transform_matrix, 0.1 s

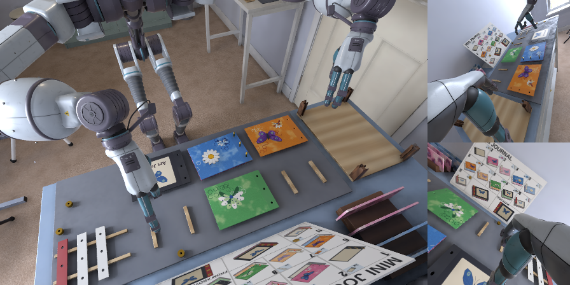R 811 -157 876, -1 -1 -100, 100 1 -1, 91, tips 16 -9 153, 30 52 80, 6 152 150. L 732 490 941, -1 0 -100, -72 69 0, 119, tips 22 14 152, 30 -130 154, 6 -130 154. Base. Camera 1129 -100 1449, -56 23 -80, 41 91 -3
right matrix: -0.011 1.000 -0.007 0.811 1.000 0.011 -0.005 -0.157 -0.005 -0.007 -1.000 0.876; gripper: 0.091; thumb: 0.016 -0.009 0.153; index: 0.030 0.052 0.080; middle: 0.006 0.152 0.150
left matrix: -0.694 -0.720 -0.005 0.732 -0.720 0.694 -0.001 0.490 0.004 0.003 -1.000 0.941; gripper: 0.119; thumb: 0.022 0.014 0.152; index: 0.030 -0.130 0.154; middle: 0.006 -0.130 0.154
base: 0.000 0.000 0.000

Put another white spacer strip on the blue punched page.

right matrix: -0.009 1.000 -0.004 0.830 1.000 0.009 -0.005 -0.206 -0.005 -0.004 -1.000 0.876
left matrix: -0.694 -0.720 -0.006 0.733 -0.720 0.694 0.000 0.490 0.004 0.004 -1.000 0.941
